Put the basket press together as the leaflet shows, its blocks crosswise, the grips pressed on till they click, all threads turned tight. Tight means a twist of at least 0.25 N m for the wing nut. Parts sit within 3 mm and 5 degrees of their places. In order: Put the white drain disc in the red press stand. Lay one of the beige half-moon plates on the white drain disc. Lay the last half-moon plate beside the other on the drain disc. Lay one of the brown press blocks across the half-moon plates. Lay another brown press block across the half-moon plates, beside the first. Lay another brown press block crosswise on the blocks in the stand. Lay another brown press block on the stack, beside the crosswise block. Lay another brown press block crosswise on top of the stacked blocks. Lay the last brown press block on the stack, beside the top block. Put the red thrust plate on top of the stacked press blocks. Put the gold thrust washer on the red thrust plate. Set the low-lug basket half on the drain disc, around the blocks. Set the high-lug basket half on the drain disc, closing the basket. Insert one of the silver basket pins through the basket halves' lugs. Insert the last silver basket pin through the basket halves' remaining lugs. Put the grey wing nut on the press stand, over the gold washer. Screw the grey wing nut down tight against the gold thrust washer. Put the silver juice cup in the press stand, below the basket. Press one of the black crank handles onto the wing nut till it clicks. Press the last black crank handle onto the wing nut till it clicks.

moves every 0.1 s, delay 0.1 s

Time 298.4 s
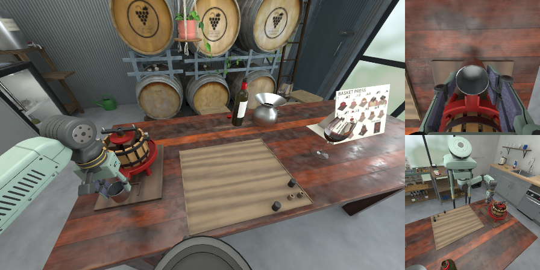C538 R428605310500600500402500480051e415562222 E500540

hold
R500520504
R499538508
R498536514500501500500
R497522518
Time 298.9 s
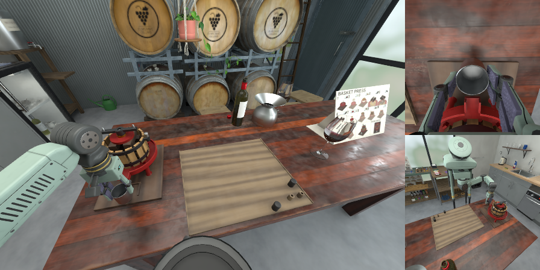C538 R427613311500600500402500480051e414566223 E500540

R497509519
R497503516
R498502512
R498503509
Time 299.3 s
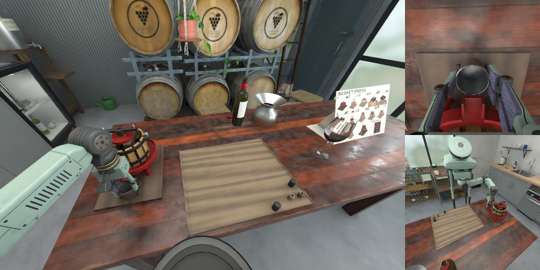C538 R426619319500600500402500481051e412569230 E500540

hold
hold
hold
R500500500500500500511
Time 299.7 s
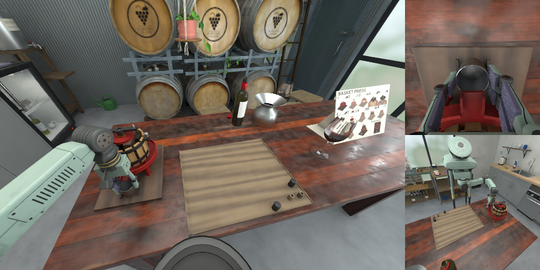C538 R426620321500600500402500481051e412569232 E500540

hold
hold
hold
hold
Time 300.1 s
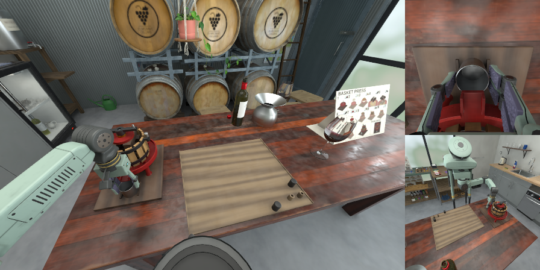C538 R426620321500600500402500481061e412569232 E500540

hold
R501493498
R502480493
R504466486
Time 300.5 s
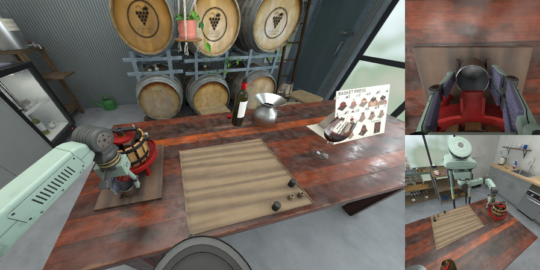C538 R426619321500600500402500481062e412569232 E500540

R507457478
R519463486500499500500
R538478505500498500500
R553493521499497500500e498479535
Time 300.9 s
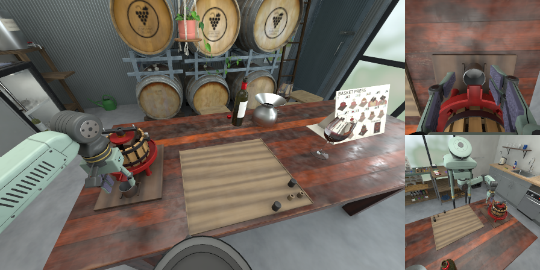C538 R430603314500600501402500480062e414561227 E500540

R559501525499496499500
R560503523500496499500
R560504520500497499500
R561505517500497499500
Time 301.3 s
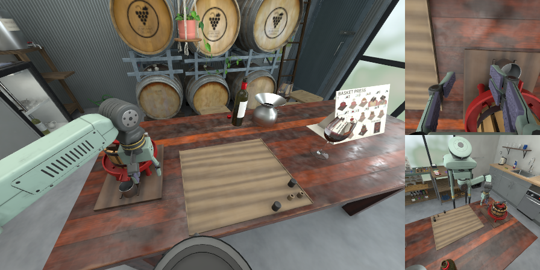C538 R453602324499600500403499475062e413554244 E500540

R563506514500497499500e510483549
R562505511500496499500
R563505508500496499500e513498555
R563505505501497499493e516503557
